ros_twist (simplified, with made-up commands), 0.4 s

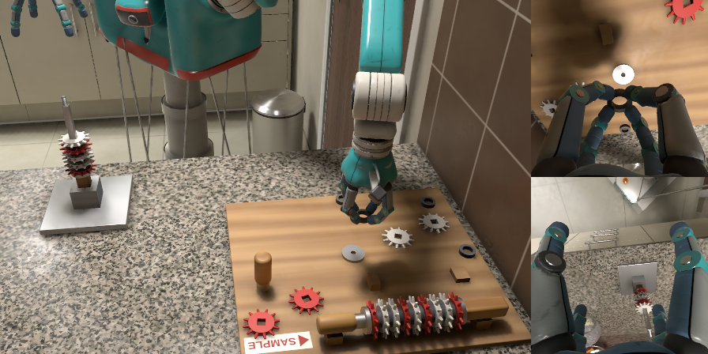R 349 60 1178, 0 0 -100, 0 100 0, 126, tips 0 -73 123, 72 0 123, 0 72 123, -72 0 123. L 200 745 994, -1 0 -100, 100 -4 -1, 21, tips 0 17 122, 17 0 122, 0 -17 122, -17 0 122. Base. Camera 800 1115 1568, -57 -57 -59, -70 71 0

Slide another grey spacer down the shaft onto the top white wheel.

right_twist: {linear: {x: 0.000, y: 0.000, z: 0.000}, angular: {x: 0.00, y: 0.00, z: 0.00}}
right_gripper: {position: 0.126}
right_thumb: {thumb_x: 0.000, thumb_y: 0.000, thumb_z: 0.000}
right_index: {index_x: 0.000, index_y: 0.000, index_z: 0.000}
right_middle: {middle_x: 0.000, middle_y: 0.000, middle_z: 0.000}
right_ring: {ring_x: 0.000, ring_y: 0.000, ring_z: 0.000}
left_twist: {linear: {x: 0.161, y: -0.159, z: 0.069}, angular: {x: 0.01, y: 0.00, z: 0.00}}
left_gripper: {position: 0.005}
left_thumb: {thumb_x: 0.000, thumb_y: 0.000, thumb_z: 0.000}
left_index: {index_x: 0.000, index_y: 0.000, index_z: 0.000}
left_middle: {middle_x: 0.000, middle_y: 0.000, middle_z: 0.000}
left_ring: {ring_x: 0.000, ring_y: 0.000, ring_z: 0.000}
cmd_vel: {linear: {x: 0.000, y: 0.000}, angular: {z: 0.000}}
